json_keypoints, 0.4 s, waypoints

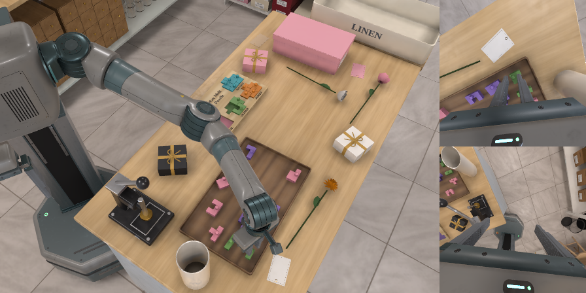R 520 1 402, 0 0 -100, 0 -100 0, 128. L 741 506 50, -1 0 -100, 21 -98 0, 25. Base. Camera 1048 244 1142, -51 25 -82, 45 89 0
{"right": {"points": [520.5, 1.6, 521.7, 520.2, 75.4, 401.6, 520.2, -72.6, 401.8]}, "left": {"points": [742.1, 505.5, 169.9, 746.1, 483.8, 49.9, 736.8, 527.3, 50.0]}, "base": [0.0, 0.0, 0.000]}

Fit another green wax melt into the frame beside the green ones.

{"right": {"points": [520.4, 1.4, 521.6, 520.3, 75.4, 401.6, 520.4, -72.6, 401.6]}, "left": {"points": [742.0, 504.2, 152.1, 745.6, 484.9, 32.1, 736.7, 523.4, 32.1]}, "base": [-0.1, 0.0, 0.000]}
